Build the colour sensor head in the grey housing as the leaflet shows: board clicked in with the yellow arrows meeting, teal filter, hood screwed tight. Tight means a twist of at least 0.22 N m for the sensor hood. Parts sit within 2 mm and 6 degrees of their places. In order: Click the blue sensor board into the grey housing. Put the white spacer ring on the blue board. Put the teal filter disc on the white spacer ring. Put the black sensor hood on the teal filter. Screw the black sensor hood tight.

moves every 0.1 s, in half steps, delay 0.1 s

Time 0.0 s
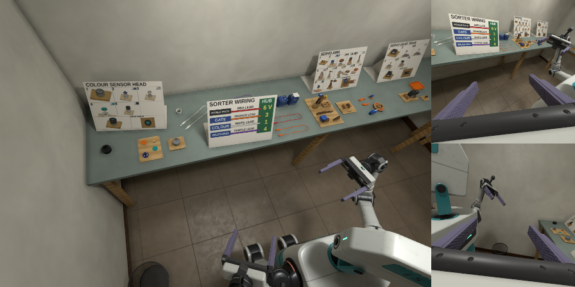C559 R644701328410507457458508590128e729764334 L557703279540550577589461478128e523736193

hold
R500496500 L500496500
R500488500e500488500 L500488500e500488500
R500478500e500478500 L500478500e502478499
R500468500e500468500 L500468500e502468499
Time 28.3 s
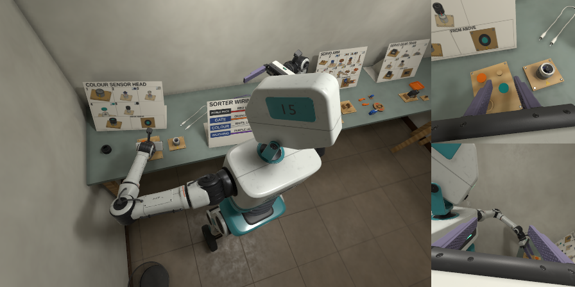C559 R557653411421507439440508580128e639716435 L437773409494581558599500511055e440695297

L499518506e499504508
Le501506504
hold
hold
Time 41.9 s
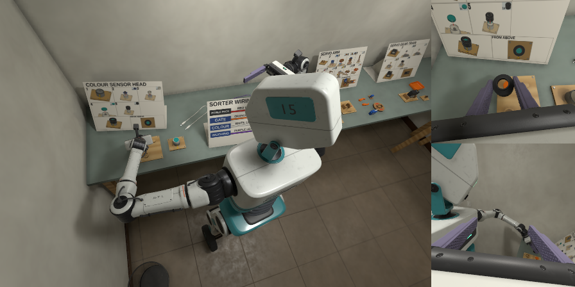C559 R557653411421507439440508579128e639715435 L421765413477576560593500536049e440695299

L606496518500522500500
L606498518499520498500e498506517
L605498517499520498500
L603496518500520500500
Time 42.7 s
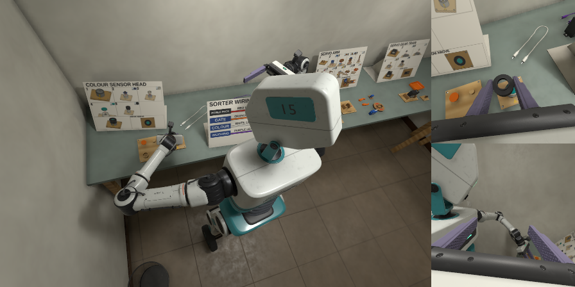C559 R557653411421507439440508580128e639715435 L465764420496576565600500506049e440701307

L514526502
L502518499
hold
L500500500
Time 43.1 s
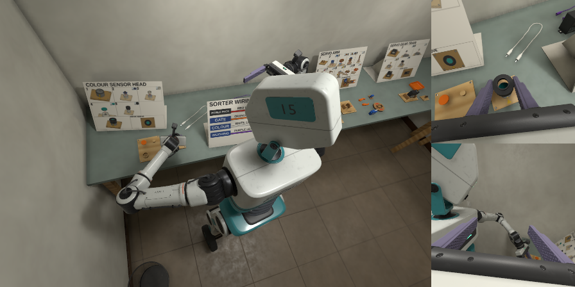C559 R557653411421507439440508580128e639715435 L468768420498576564600499504049e440703309

hold
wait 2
L500512500
L498524501
L498528501
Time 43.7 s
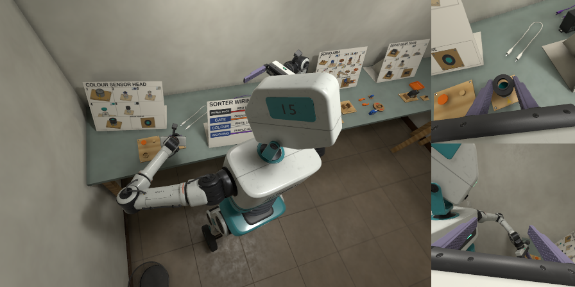C559 R557653411421507439440508580128e639715435 L468769420498577564600499504049e441704309

L500524497
L500518497
L500514500e499500506
hold
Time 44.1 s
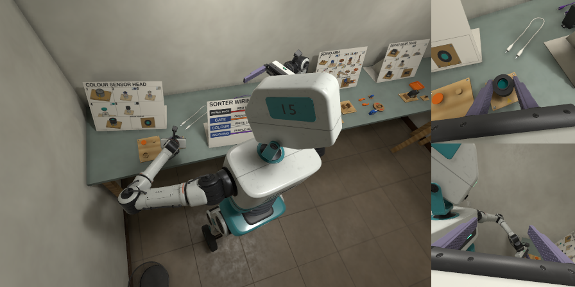C559 R557653411421507439440508580128e639715435 L468774420498577564600499504049e441706309

L498500501
L498500501500500500500
hold
L498500501500500500517
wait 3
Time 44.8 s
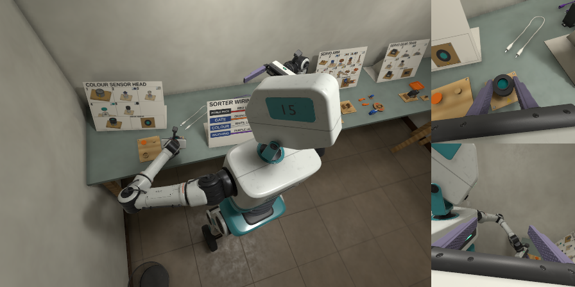C559 R557653411421507439440508580128e639716435 L468775420498577564600499504049e441706310

hold
hold
L502500499500498500500
L500500500496488501500
L498500501493474500500
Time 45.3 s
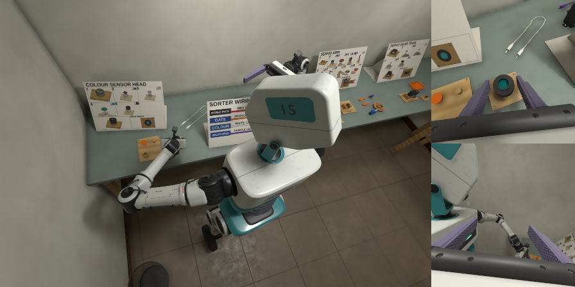C559 R557653411421507439440508580128e639716435 L468775420497577564600499505066e441706310

L497500502489458498500
L494502499482444496500
L494500499482440493500
L496502498484440492500
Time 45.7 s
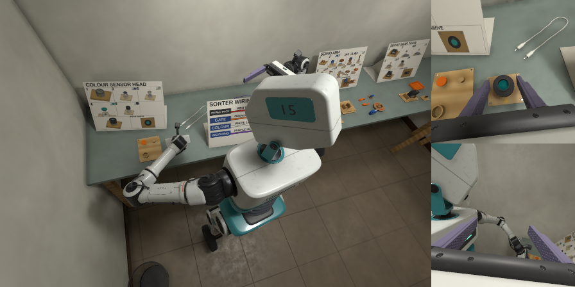C559 R557653411421507439440508580128e639716435 L467775420481582554594500534066e443712319

L496502495484440492500
L498502494484440489500e527516570
L499502496488440487500
L499502496489440486500
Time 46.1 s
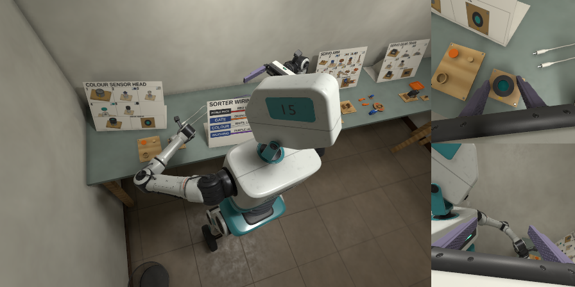C559 R557652411421507439440508580128e639715435 L467775420468589531569500573066e449718335

L501502494491440484500e521502549
L502502496494440485500e514492542
L502502496495442484500
L502502496497442482500e508490524
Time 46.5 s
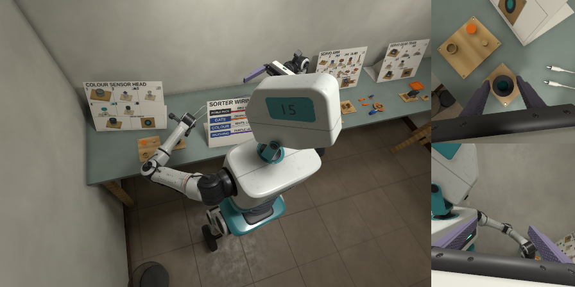C559 R557653411421507439440508580128e639716435 L467776419469595509528500596066e454719345

L503502498498440481500
L503500500501440482500
L503502498504442482500
L502502499505442484500
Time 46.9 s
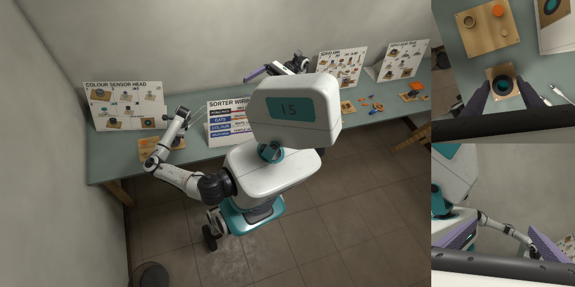C559 R557653411421507439440508580128e639716435 L467776418482598497482500598066e456718349

L503502500508440484500
L504502502509442486500
L503502500507454490500
L501502502507468492500
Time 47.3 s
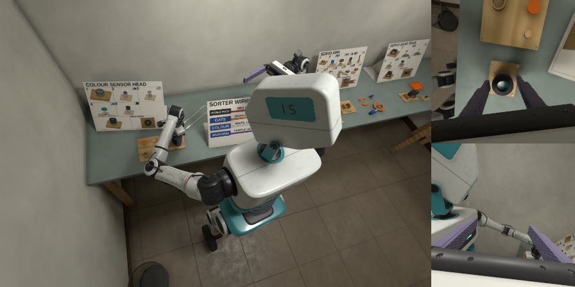C559 R557653411421507439440508580128e639716435 L468777418496600497441500581066e456721347

L500500500505482496500
hold
L500500500
hold
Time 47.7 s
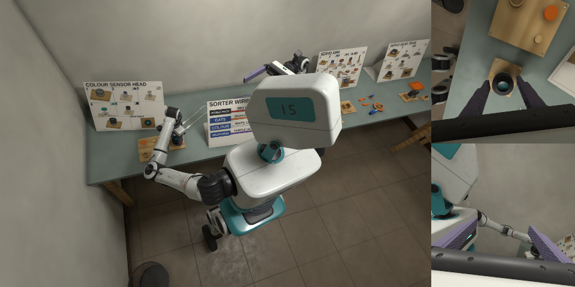C559 R557653411421507439440508580128e639716435 L468777418500600500429500570066e456723345

L500500500500502500460
L500500500500502500460
L500500500500502500460
L500500500500500500500
L500500500500498500460
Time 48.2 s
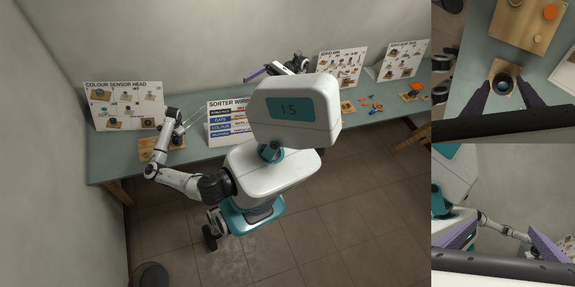C559 R557653411421507439440508580128e639716435 L468777418500600500429500571062e456723345

L498500501500500500490
L498500501500506500490
L498500501500530500490
L498500501500556500500
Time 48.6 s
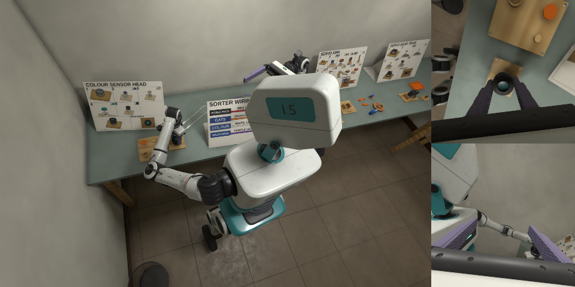C559 R557653411421507439440508580128e639716435 L468777418500600500430500572049e456723345

L498500501500580500500
L498500501500596500500
L498500501500602500500
L498500501500602500500
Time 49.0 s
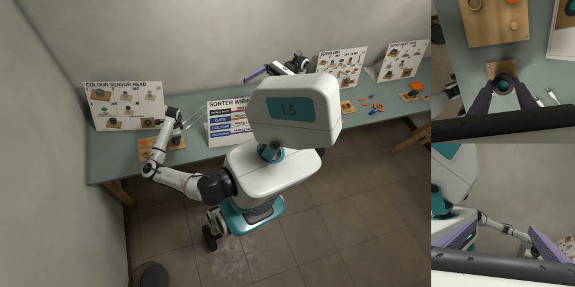C559 R557653411421507439440508580128e639716435 L468777418500600500481500598049e454719345

L498500501500604500500
L498500501500604500500
L498500501500602500500
L498500501500602500500
